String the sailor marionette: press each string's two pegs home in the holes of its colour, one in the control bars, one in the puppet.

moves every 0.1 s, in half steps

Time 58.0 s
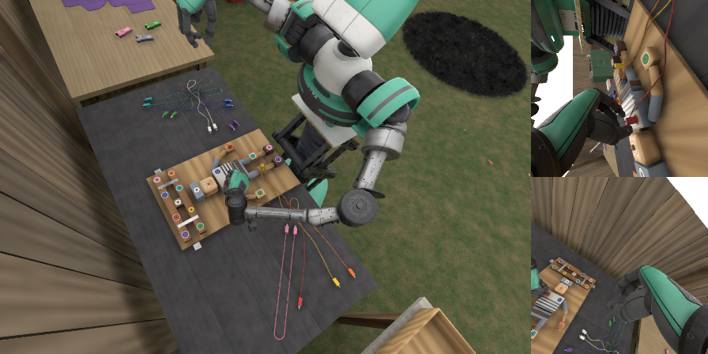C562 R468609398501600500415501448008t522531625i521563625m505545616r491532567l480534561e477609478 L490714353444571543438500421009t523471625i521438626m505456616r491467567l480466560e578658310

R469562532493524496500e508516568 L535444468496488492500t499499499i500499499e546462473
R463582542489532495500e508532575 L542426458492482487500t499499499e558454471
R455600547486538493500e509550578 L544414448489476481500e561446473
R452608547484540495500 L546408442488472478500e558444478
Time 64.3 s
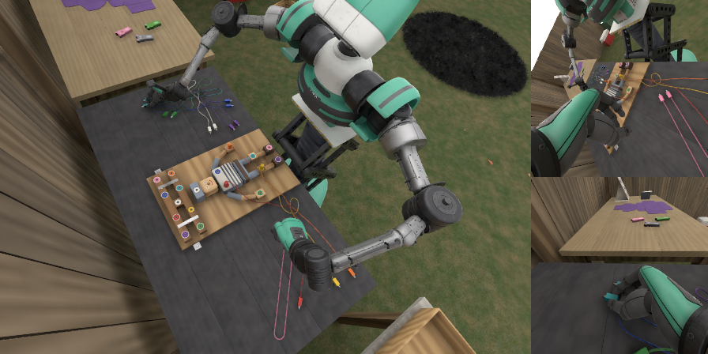C562 R395735456442578478465500594001t522535625i521559627m505544616r491532567l480534561e479654496 L532679294480598499504500400009t521470624i521437625m505456616r491467567l480466560e614635302

hold
R502480497501502498500
R506452494502506494500
R518418488504514486500t498501500i500500499m500500499
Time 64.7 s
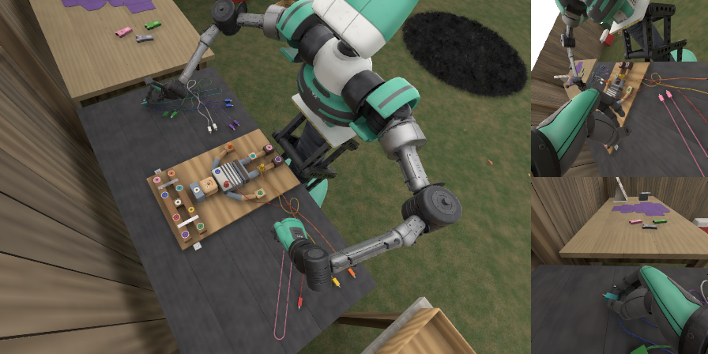C562 R395729456444580480467500595002t523535625i521559627m505545617r491532567l480534561e479652497 L532679294480598499504500400009t521470624i521437625m505456616r491467567l480466560e614635303

R533398479507524476500t496502500i500501500
R553388468509532468500i501501500
R566390457508536462500t499503500i500497499
R585410448505538460500t501504499i500495498e476472449
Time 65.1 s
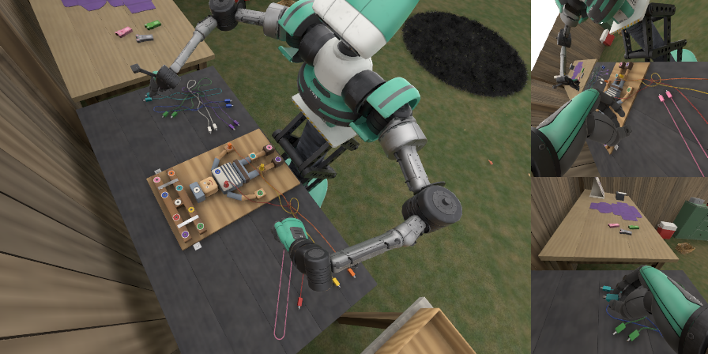C562 R407709449459591495489501599002t519535625i521560626m505544616r491532567l480534561e476646494 L532679294480598499504500400009t521470624i521437625m505456616r491467567l480466560e614635303

R597434440503540459500e478478442
R609464436501538458500e480480439
R615484434499538458500e483474439
R617494436496540459500e487462443
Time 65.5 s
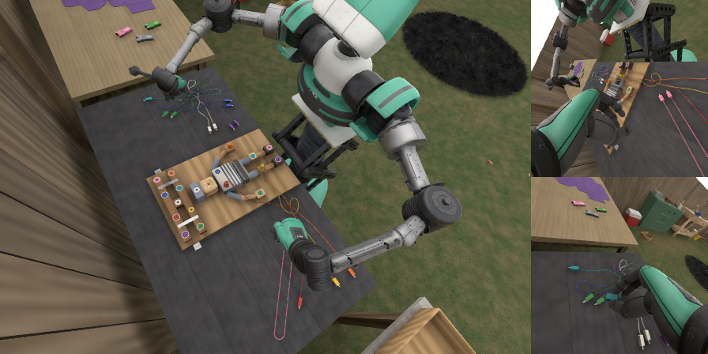C562 R426702439482598501512501599002t520535625i522560626m505544616r491532567l480534561e473641483 L532679294480598499504500400009t521470624i521437625m505456616r491467567l480466560e614635303

R618496434493540460500e489460445
R617498436489540459500e493464457
R617498436486540460500e498462470
R617498438483540460500e500460478
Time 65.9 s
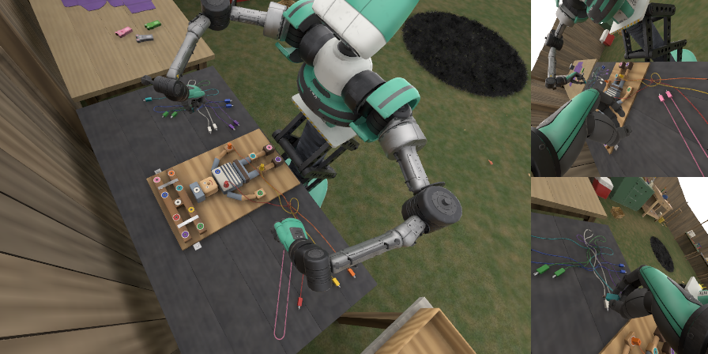C562 R450702425508600496538501592002t520535625i522560626m505544616r491532567l480534561e471634475 L532679294480598499504500400009t521470624i521437625m505456616r491467567l480466560e614635302

R620498438482540462500e501476491
R619500439479540462500e500504507
R620502438475540465500e500520519
R619508439474540466500
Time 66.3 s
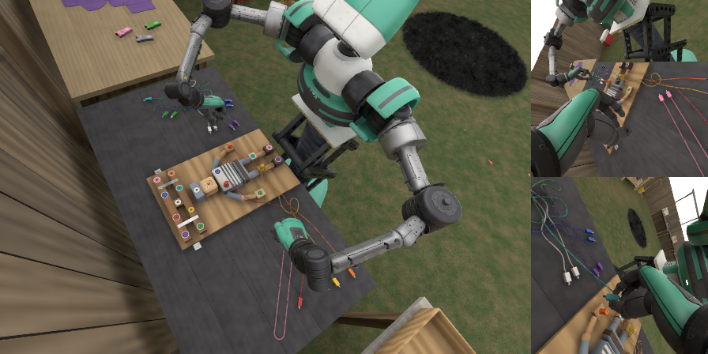C562 R474702412527594478561501579002t520535625i522560626m505544616r491532567l480534561e471632475 L532679294480598499504500400009t521470624i521437625m505456616r491467567l480466560e614635302

R621518441473540468500
R618530444469540470500
R615542446468540472500
R600544453472536477500
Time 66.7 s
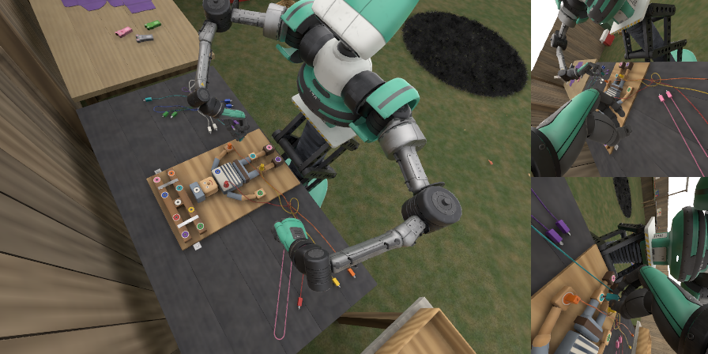C562 R500708398535579450582500557002t520535625i522560626m505544616r491532567l480534561e472640482 L532679294480598499504500400009t521470624i521437625m505456616r491467567l480466560e614635302

R581540460476528482500
R560530470483520489500
R542522480490512493500
R522518488
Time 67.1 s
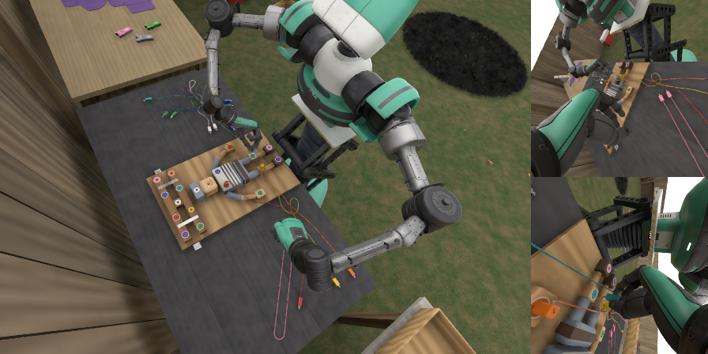C562 R510713392533572439588500547002t520535625i522560626m505544616r491532567l480534561e473646484 L532679294480598499504500400009t521470624i521437625m505456616r491467567l480466560e614635302

R509516497
hold
R500504500498500499500
hold
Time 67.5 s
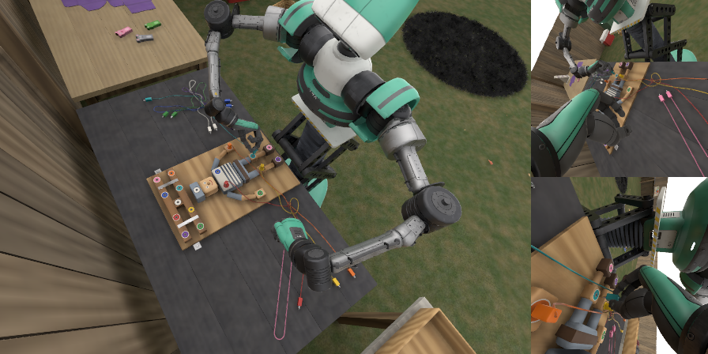C562 R512715392534571438588500547002t520535625i522560626m505544616r491532567l480534561e473647484 L532679294480598499504500400009t521470624i521437625m505456616r491467567l480466560e614635302

R500500500
hold
R500502500
R500508500
R500514500
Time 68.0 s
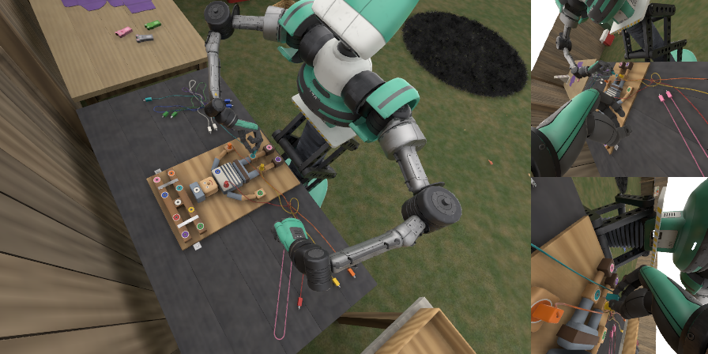C562 R512716392534570438588500547002t520535625i522560626m505544616r491532567l480534561e473648483 L532679294480598499504500400009t521470624i521437625m505456616r491467567l480466560e614635302

R499516502
R499512502
hold
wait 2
R500504500
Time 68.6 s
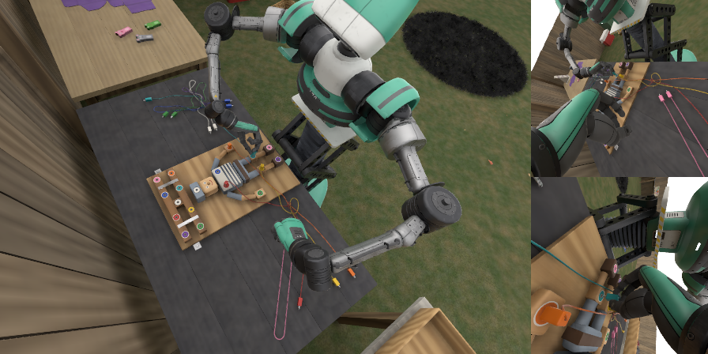C562 R511718392534570438588500547002t520535625i522560626m505544616r491532567l480534561e473649483 L532679294480598499504500400009t521470624i521437625m505456616r491467567l480466560e614635302

R500506500
R500508500
R500508500
R499508502
